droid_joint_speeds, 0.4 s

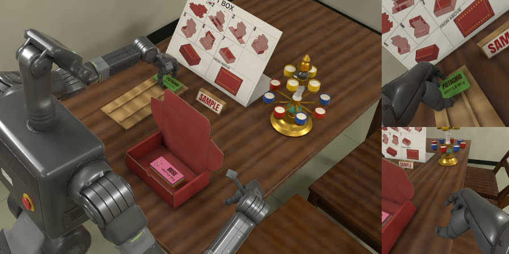R joints 11 33 -2 103 61 -68 18, 464 -234 72, -7 59 -81, 100 5 -4, 38, tips 16 10 124, 15 84 125, 7 44 74, -10 41 66, -22 39 60. L joints 54 23 -29 46 30 -53 11, 681 332 25, 0 0 -100, -100 -10 0, 30, tips 15 -15 124, 15 -76 125, 6 -44 73, -10 -41 65, -21 -39 59. Torso joints 287. Base. Camera -399 -896 1468, 49 49 -72, 74 -67 5

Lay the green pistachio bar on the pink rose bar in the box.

[0.00, 0.00, 0.00, 0.00, 0.00, 0.00, 0.00, 0.60, 0.000, 0.000, 0.000, 0.000, 0.000, 0.000, 0.000, 0.000, 0.000, 0.000, 0.000, 0.000, 0.000, 0.000, 0.000, -0.18, 0.24, 0.07, 0.78, 0.03, -0.50, 0.20, 0.85, -0.001, -0.012, -0.003, 0.001, 0.010, -0.003, 0.000, 0.000, -0.006, 0.000, 0.000, -0.006, 0.003, -0.003, -0.007, 0.000, 0.000, 0.000, 0.000]
